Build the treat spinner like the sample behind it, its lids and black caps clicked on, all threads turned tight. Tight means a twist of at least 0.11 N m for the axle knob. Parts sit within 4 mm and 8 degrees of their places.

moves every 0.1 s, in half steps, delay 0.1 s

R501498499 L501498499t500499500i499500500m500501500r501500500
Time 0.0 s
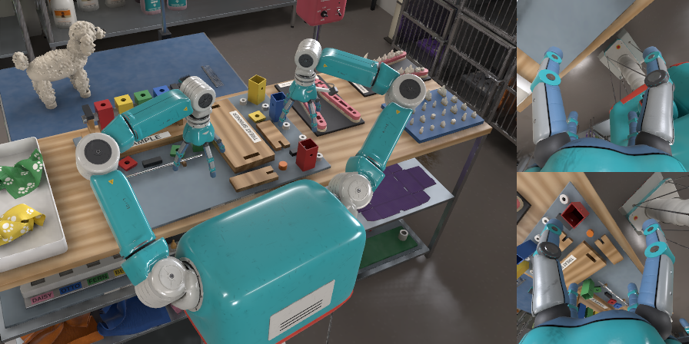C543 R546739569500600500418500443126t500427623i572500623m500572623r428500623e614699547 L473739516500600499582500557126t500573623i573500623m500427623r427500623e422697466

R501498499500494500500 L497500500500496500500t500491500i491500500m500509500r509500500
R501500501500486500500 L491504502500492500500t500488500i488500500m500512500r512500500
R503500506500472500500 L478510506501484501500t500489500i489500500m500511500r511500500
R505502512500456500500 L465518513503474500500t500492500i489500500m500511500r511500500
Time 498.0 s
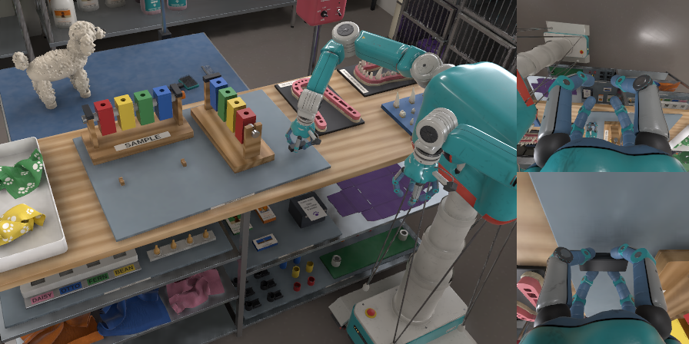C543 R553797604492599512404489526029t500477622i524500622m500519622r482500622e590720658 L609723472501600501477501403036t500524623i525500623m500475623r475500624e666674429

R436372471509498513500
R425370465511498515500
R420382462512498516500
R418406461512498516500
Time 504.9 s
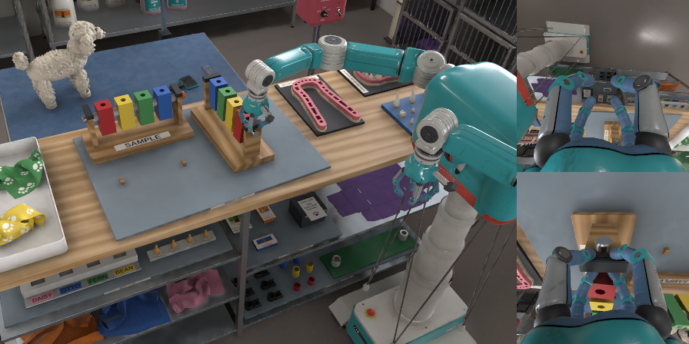C543 R511766589495599512403492524029t500477621i522500622m500519622r481500622e572716626 L609723472501600501477501403036t500524623i525500623m500475623r475500624e666674429

hold
hold
hold
Rt500522489i468500480m500469480r530500480
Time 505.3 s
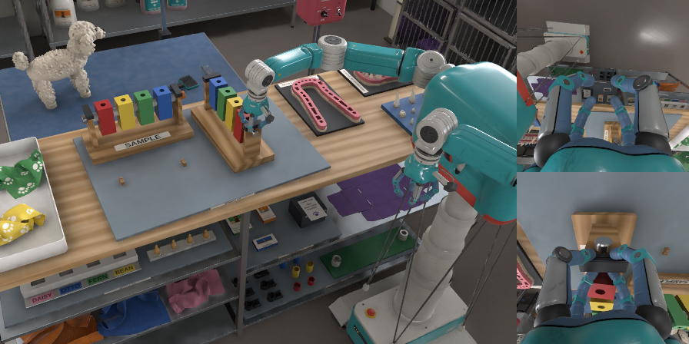C543 R511766589495599512403492524029t500477621i522500622m500519622r481500622e572716626 L609723472501600501477501403036t500524623i525500623m500475623r475500624e666674429

R500502500t500505498i491500497m500491497r508500497
R500504500t500499500i501500500m500501500r499500500
Rt500498500i502500500m500502500r498500500
Rt500498500i503500500m500502500r498500500
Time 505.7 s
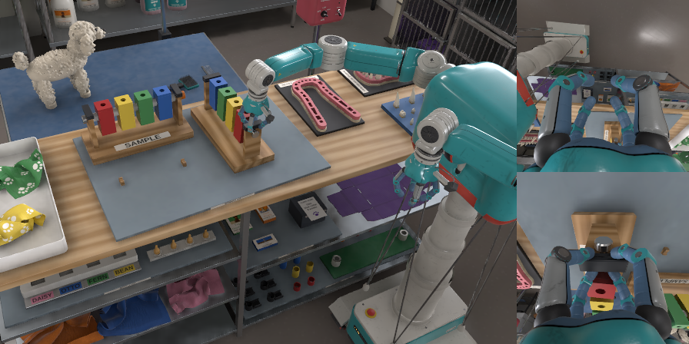C543 R511766589494599512403492524034t500474622i525500622m500522622r479500622e572716626 L609723472501600501477501403036t500524623i525500623m500475623r475500624e666674429

Rt500497500i503500500m500503500r497500500
Ri503500500r497500500
Rm500502500r497500500
Rt500500499
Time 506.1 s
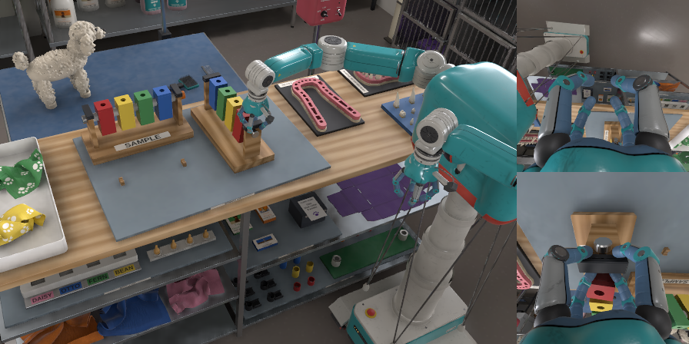C543 R511766589495599512403492524040t500472622i528500622m500524622r476500622e572716626 L609723472501600501477501403036t500524623i525500623m500475623r475500624e666674429

Rt500503499
Rt500503500
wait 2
Rm500499500
hold
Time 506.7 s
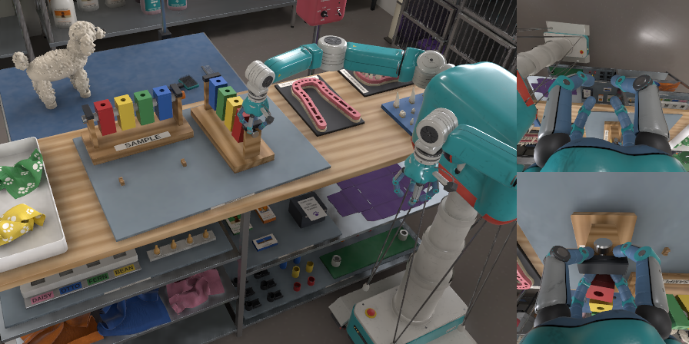C543 R511766589495599512403492524037t500474621i528500622m500525622r476500622e572716626 L609723472501600501477501403036t500524623i525500623m500475623r475500624e666674429

hold
Rm500499499
R501498499
R503494497t500500499
R503486497
R503474497r501500500
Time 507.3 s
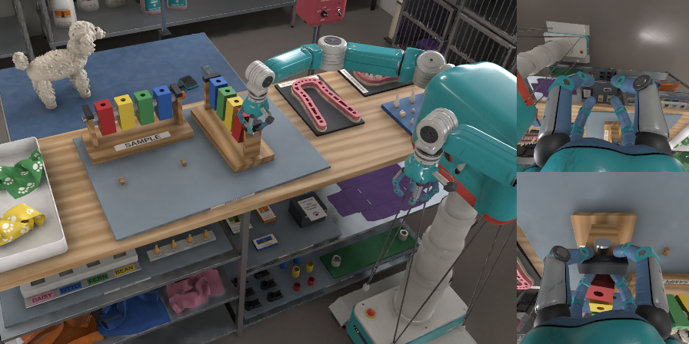C543 R512766588495599512403492524037t500474621i528500622m500525622r475500622e572716626 L609723472501600501477501403036t500524623i525500623m500475623r475500624e666674429

R503462497r501500500
R506458492
R508458473497500497500t500498502i501500501m500504501r495500501
R513458445495498494500t500497502i502500501m500505501r494500501
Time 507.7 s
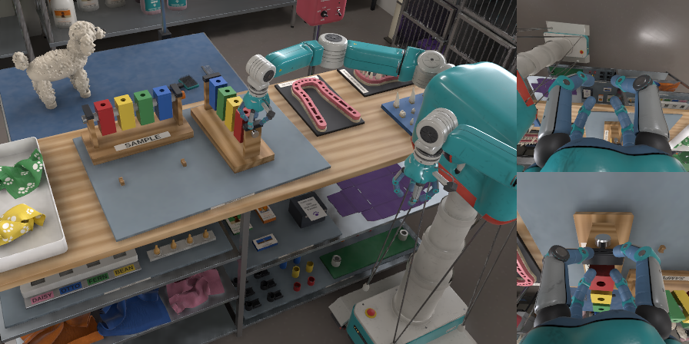C543 R512760587495599512403492524037t500474620i528500622m500524622r476500622e572713626 L609723472501600501477501403036t500524623i525500623m500475623r475500624e666674429

R520458409493498490500t500496502m500506501
R530452381492498488500i502500500
R538442366493498490500r498500500
R543430360493498493500
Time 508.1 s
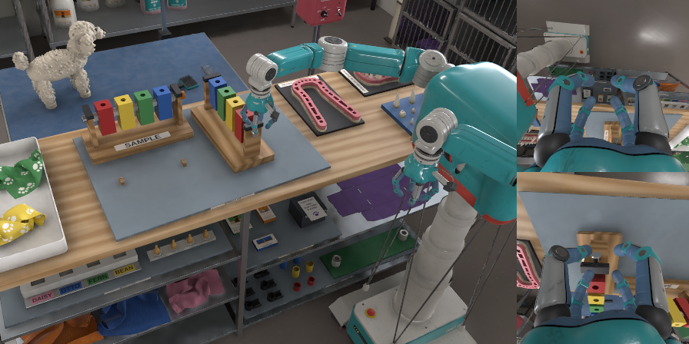C543 R517749565502600506403501523046t500470623i530500623m500530623r471500623e570708606 L608723472501600501477501403036t500524623i525500623m500475623r475500624e666674429

R547420368494500497500t500499500
R548412378496502501500
R546412396494504505500
R541422417495504507500
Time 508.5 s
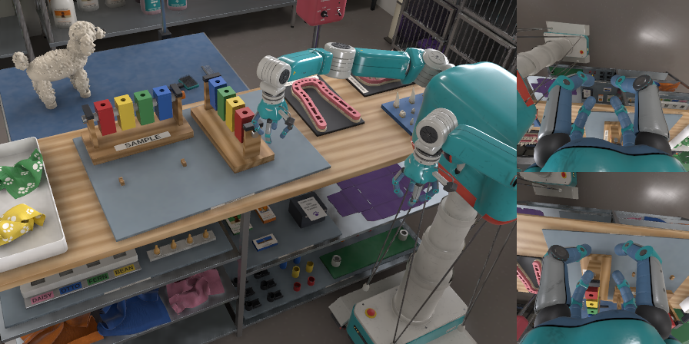C543 R527732537504600503403503523048t500469623i531500623m500530623r469500623e574697584 L609723472501600501477501403036t500524623i525500623m500475623r475500624e666674429

R528444448497504506500
R517466471
R508484490499500501500
hold
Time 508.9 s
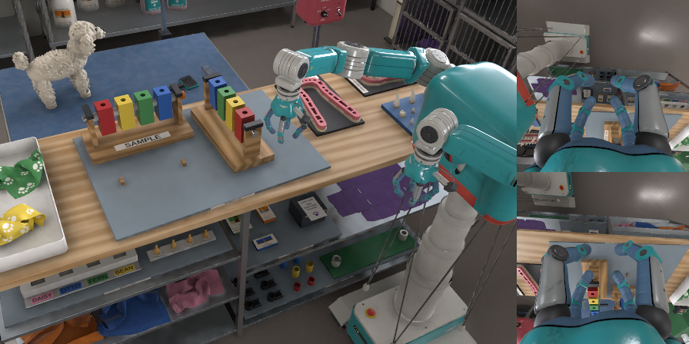C543 R532722526501600501403501525048t500469623i531500623m500530623r469500623e578692576 L609723472501600501477501403036t500524623i525500623m500475623r475500624e666674429

R501498501
hold
R498500504500502500500t500493500i506500500m500507500r493500500
R489506515500510500500t500485500i515500500m500515500r485500500
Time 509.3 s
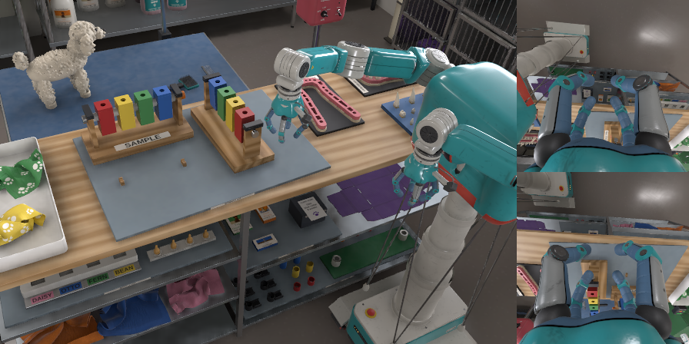C543 R532722526501600500403501525048t500469623i531500623m500530623r469500623e578692577 L609723472501600501477501403036t500524623i525500623m500475623r475500624e666674429

R476514533500522500500t500478500i522500500m500523500r478500500
R459528559500538497500t500481500i521500500m500521500r479500500
R443540586500554497500t500488500r486500500
R432548610500568497500
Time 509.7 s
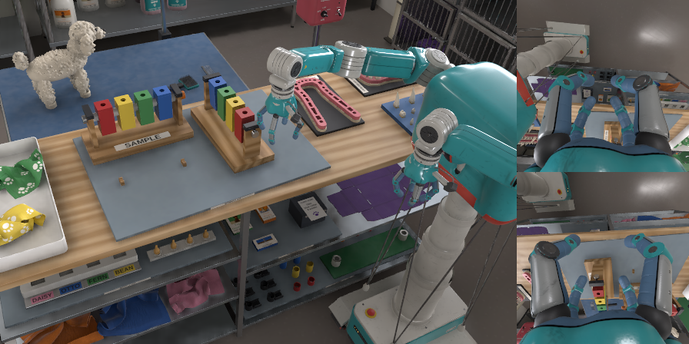C543 R525727535502600500411502546093t500447623i552500623m500553623r448500623e575695584 L609723472501600501477501403036t500524623i525500623m500475623r475500624e666674429

R432552627500574497500
R437552636501576499500
R445550639501576499500
R454546642501576501500
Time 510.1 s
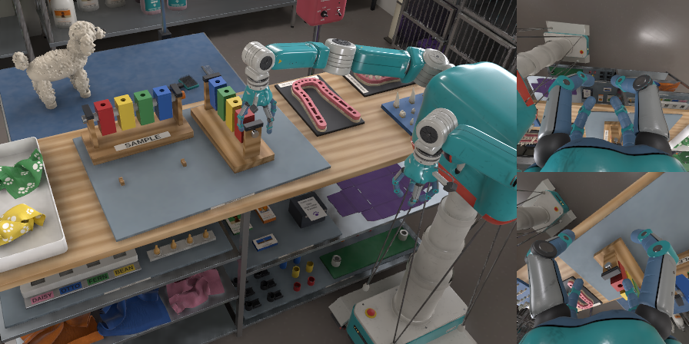C543 R510739563504600499449503586100t500444623i557500623m500557623r444500623e571701598 L608723472501600501477501403036t500524623i525500623m500475623r475500624e666674429

R459544645503574503500
R468542643503570503500
R477538632503564503500
R485534605503550503500
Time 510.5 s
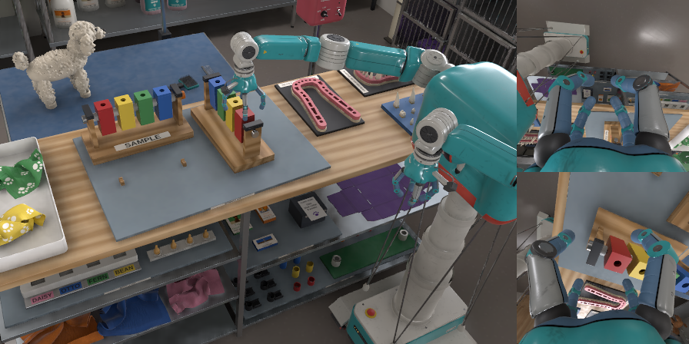C543 R502749594502600499502501600100t500444623i557500623m500557623r444500623e570706614 L609723472501600501477501403036t500524623i525500623m500475623r475500624e666674429

R494528576501534501500
R499520541501518501500
R499512517501508501500
hold
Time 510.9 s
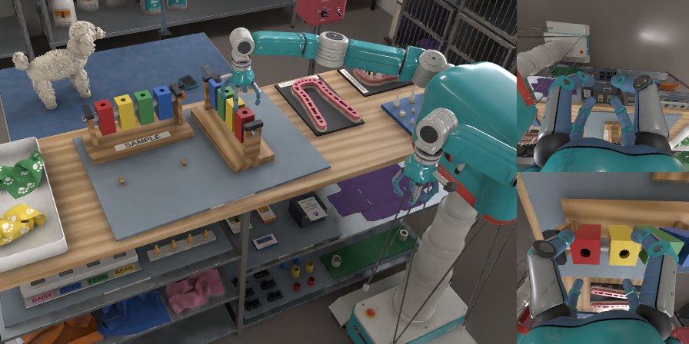C543 R500755608501600500524500597100t500444623i557500623m500557623r444500623e571709619 L609723472501600501477501403036t500524623i525500623m500475623r475500624e666674429

hold
hold
hold
hold
R503502500t500503500i498500500m500498500r501500500
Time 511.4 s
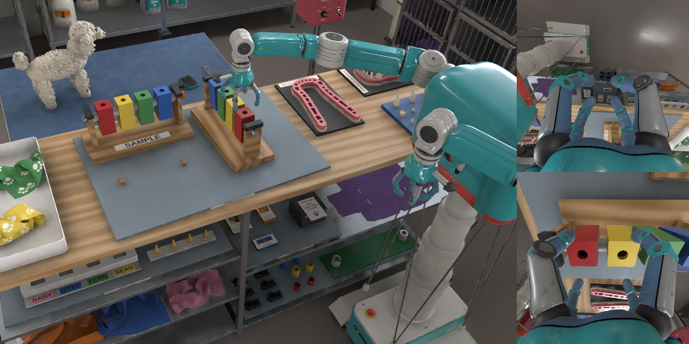C543 R500756608501600500525500597100t500444623i557500623m500557623r444500623e571709619 L609723472501600501477501403036t500524623i525500623m500475623r475500624e666674429

R504510502t500507500i492500500m500492500r507500500
R504522502t500501500i498500500m500498500r502500500
R504532502500502500500t500503500i495500500m500495500r505500500
R504538502t500498500i502500500m500502500r498500500
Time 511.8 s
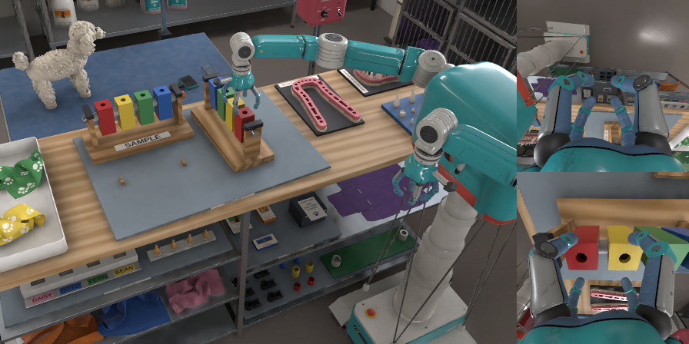C543 R500760608501600500525500597092t500447623i552500623m500552623r447500623e571711621 L609723472501600501477501403036t500524623i525500623m500475623r475500624e666674429

R501538501
R501538501t500498500r498500500
R503536500
R503526500
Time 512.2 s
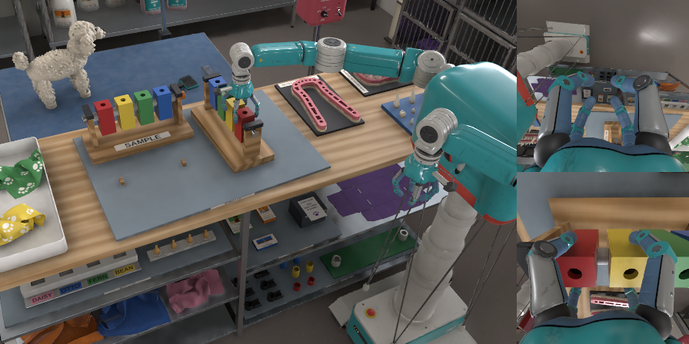C543 R500770608501600500526500597094t500446623i554500623m500554623r446500623e571716622 L609723472501600501477501403036t500524623i525500623m500475623r475500624e666674429

R501514499
R501506499
R501500501
hold
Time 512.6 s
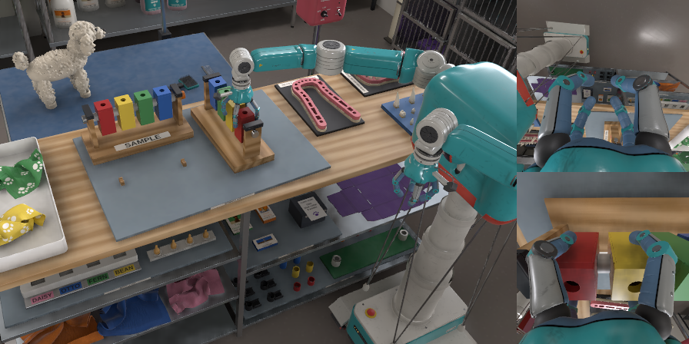C543 R500772608501600500526500597095t500446623i554500623m500554623r446500623e571717622 L609723472501600501477501403036t500524623i525500623m500475623r475500624e666674429

hold
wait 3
R501494501
hold
R503496500
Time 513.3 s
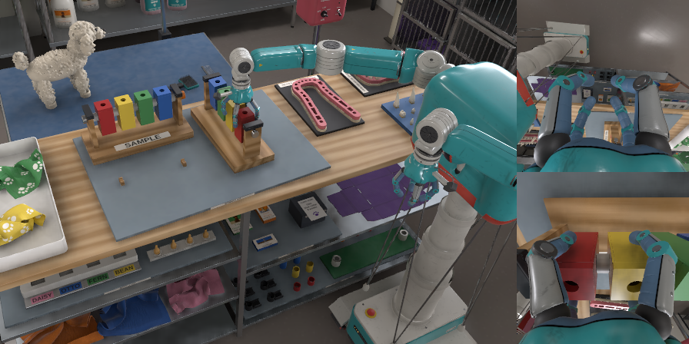C543 R500772608501600500526500597095t500446623i554500623m500554623r446500623e571717622 L609723472501600501477501403036t500524623i525500623m500475623r475500624e666674429

hold
hold
Rt500506500i495500500m500494500r504500500
hold
Ri495500500r505500500
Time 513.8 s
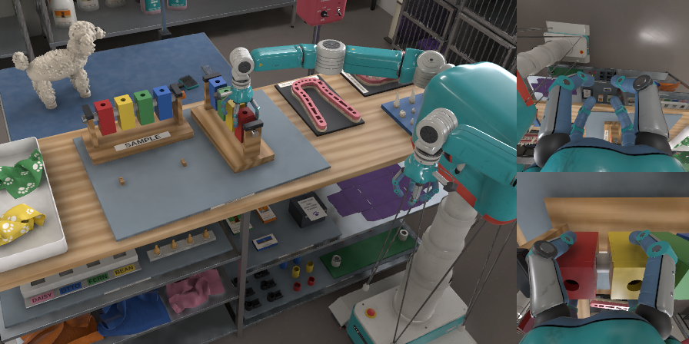C543 R500772608501600500526500597089t500449623i552500623m500551623r448500623e571717622 L609723472501600501477501403036t500524623i525500623m500475623r475500624e666674429

Ri495500500m500495500r505500500
Ri495500500m500495500r505500500
Rt500501500i495500500m500495500r505500500
Rt500502500i495500500m500495500r505500500
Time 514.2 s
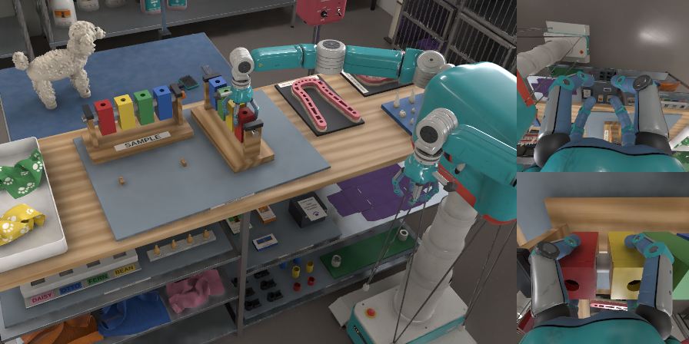C543 R500772608501600500526500597080t500452623i546500623m500545623r454500623e571717622 L609723472501600501477501403036t500524623i525500623m500475623r475500624e666674429

Rt500503500i495500500m500495500r505500500
Rt500504500i499500500m500495500r505500500
Rt500505500i501500500m500500501r505500500
Rt500505500m500501500r501500500
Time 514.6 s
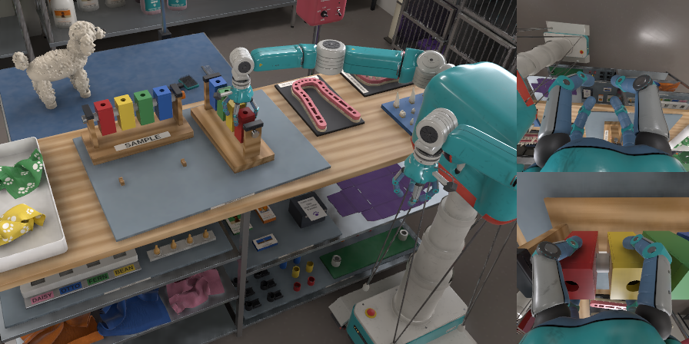C543 R500772608501600500526500597074t500455623i544500623m500542623r458500623e571717622 L609723472501600501477501403036t500524623i525500623m500475623r475500624e666674429

Rt500502499i494500499m500495499r504500499
Rt500505499i487500498m500488498r510500498
Rt500509499i484500498m500483497r516500497
Ri486500498m500485497
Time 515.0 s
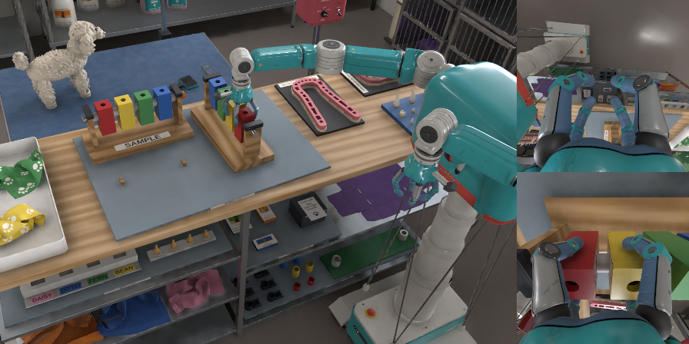C543 R500772608501600500526500597071t500457623i543500623m500541623r460500623e571717622 L608723472501600501477501403036t500524623i525500623m500475623r475500624e666674429

Rt500509499r514500498
hold
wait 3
R501496499
R503496497
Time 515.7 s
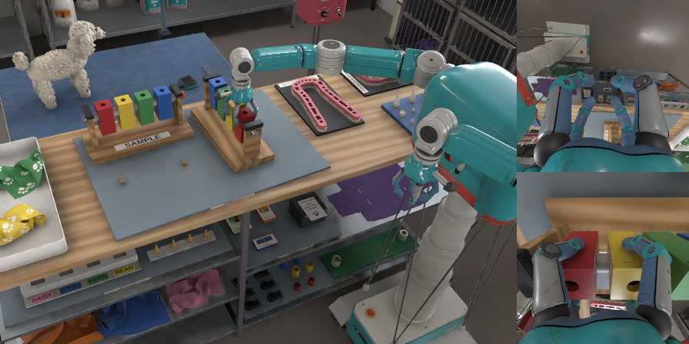C543 R500772608501600500526500597070t500457623i543500623m500540623r460500623e571717622 L609723472501600501477501403036t500524623i525500623m500475623r475500624e666674429

R504496496
hold
R503496500
R503496500
hold
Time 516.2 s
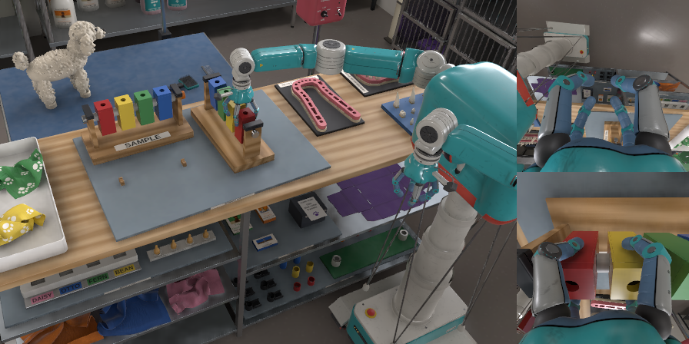C543 R501772607501600500526500597070t500457623i543500623m500540623r460500623e572717623 L608723472501600501477501403036t500524623i525500623m500475623r475500624e666674429

hold
Rt500507499i490500499m500490498r510500498
Rt500502500i497500500m500496500r503500500
Rt500499500i501500500m500501500r499500500
Rt500498500i502500500m500502500r498500500
Rt500497500i503500500m500503500r497500500
Rt500496500i504500500m500504500r496500500
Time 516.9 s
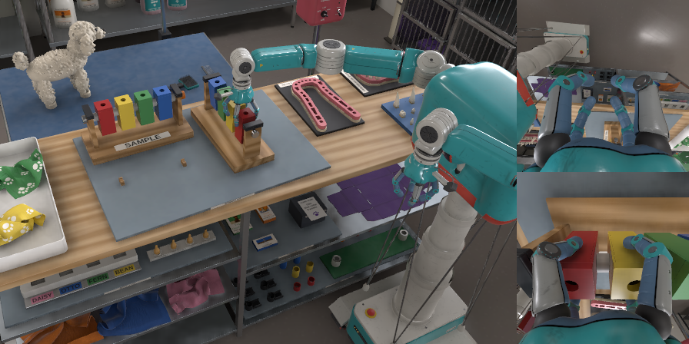C543 R501772607501600500525500597075t500454623i545500623m500543623r457500623e572717623 L609723472501600501477501403036t500524623i525500623m500475623r475500624e666674429

Rt500492500i508500500m500510500r489500500
Rt500495500i506500500m500508500r492500500
hold
Ri501500500
hold
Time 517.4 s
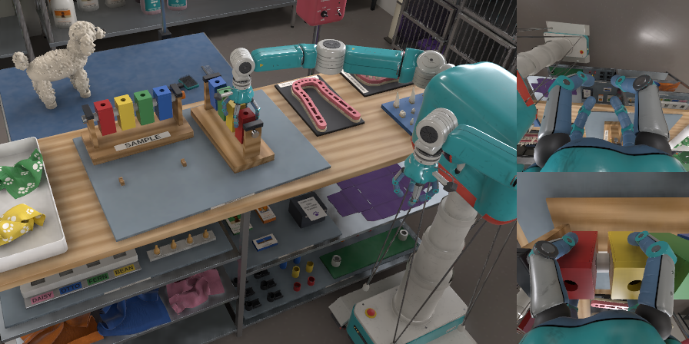C543 R501772608501600500526500597090t500448623i552500623m500551623r449500623e572717623 L609723472501600501477501403036t500524623i525500623m500475623r475500624e666674429

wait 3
R503496500
R503490500
R501480501
R501464501
R501448499499500501500
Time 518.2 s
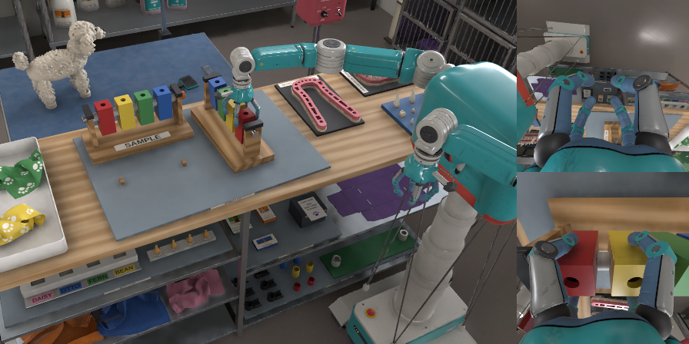C543 R501769607501600500525500597090t500448623i552500623m500551623r449500623e572715623 L609723472501600501477501403036t500524623i525500623m500475623r475500624e666674429

R502432485498500504500
R504420469498498507500
R513410440498496513500
R527406414496496514500
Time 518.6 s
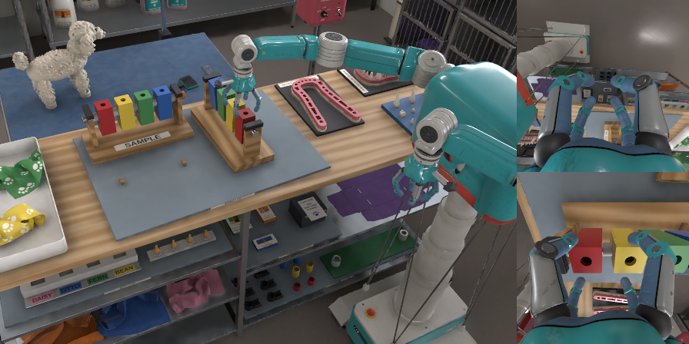C543 R501754602497600499525502597090t500448623i552500623m500551623r449500623e572708625 L609723472501600501477501403036t500524623i525500623m500475623r475500624e666674429

R553416398495496513500
R577428395494496511500
R606446406
R633466420497498500500
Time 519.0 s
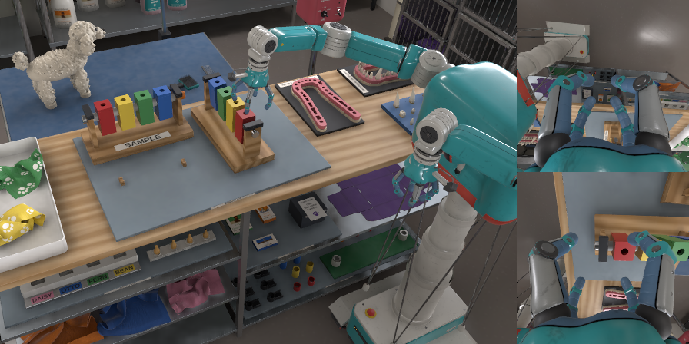C543 R514737580487599495521508597090t500448623i552500623m500551623r449500623e574703630 L609723472501600501477501403036t500524623i525500623m500475623r475500624e666674429

R653486442499500493500
R662504464502502487500
R654516485505504485500
R636518501506506483500e514496530
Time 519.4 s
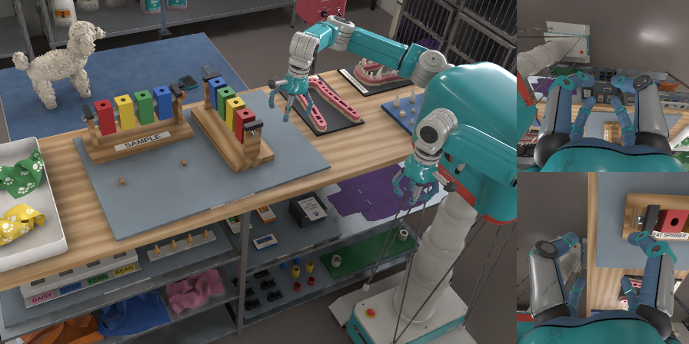C543 R546736569492600496522506597090t500448623i552500623m500551623r449500623e577703637 L609723472501600501477501403036t500524623i525500623m500475623r475500624e666674429

R602516508506504486500
R565512509505502490500
R532506506502502493500
hold
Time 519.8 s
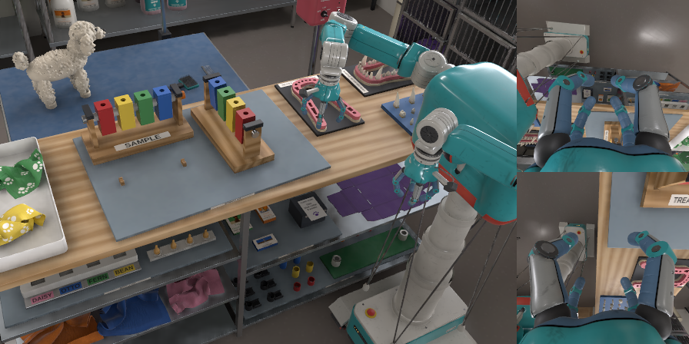C543 R566739571499600500525500597090t500448623i552500623m500551623r449500623e579702641 L609723472501600501477501403036t500524623i525500623m500475623r475500624e666674429

hold
hold
hold
hold
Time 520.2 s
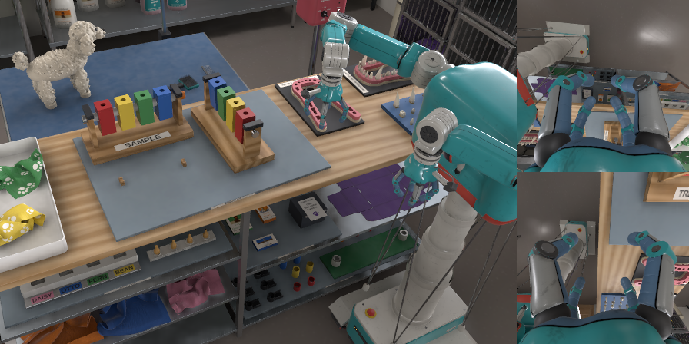C543 R566739571501600500525500597090t500448623i552500623m500551623r449500623e579702641 L609723472501600501477501403036t500524623i525500623m500475623r475500624e666674429

hold
hold
hold
hold
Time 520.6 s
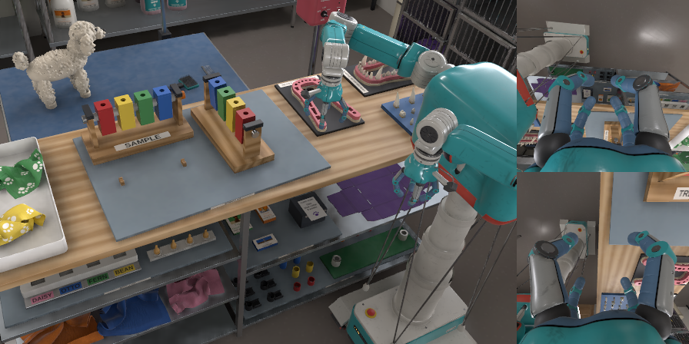C543 R566739571501600500525500597090t500448623i552500623m500551623r449500623e579702641 L609723472501600501477501403036t500524623i525500623m500475623r475500624e666674429

hold
hold
hold
hold
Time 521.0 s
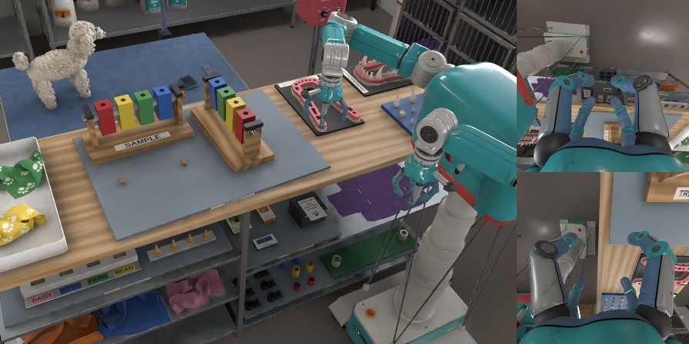C543 R566739571501600500525500597090t500448623i552500623m500551623r449500623e579702641 L609723472501600501477501403036t500524623i525500623m500475623r475500624e666674429

done
